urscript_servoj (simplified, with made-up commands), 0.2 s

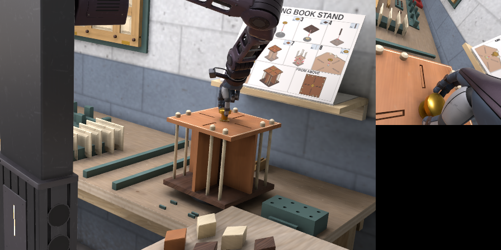R joints 74 43 -116 95 62 -19 13, 470 -96 280, 0 0 -100, 55 83 0, 40, tips 13 13 105, 20 66 106, 5 66 105, -8 34 54, -18 33 47. Torso joints 924. Base. Camera -729 -1256 696, 65 71 -27, 75 -66 6
servoj([1.2932, 0.7419, -2.0298, 1.6622, 1.0884, -0.3247, 0.2240])
rq_move(127)
set_thumb([0.013, 0.013, 0.105])
set_index([0.020, 0.066, 0.106])
set_middle([0.005, 0.066, 0.105])
set_ring([-0.008, 0.034, 0.054])
set_little([-0.018, 0.033, 0.047])
set_torso([0.924])
set_base([0.000, 0.000, 0.0000])

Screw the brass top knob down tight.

servoj([1.4099, 0.6795, -2.2081, 1.6010, 1.6165, -0.2079, -0.3088])
rq_move(126)
set_index([0.019, 0.066, 0.106])
set_ring([-0.008, 0.034, 0.055])
set_little([-0.018, 0.033, 0.048])
set_base([0.000, 0.000, -0.0003])
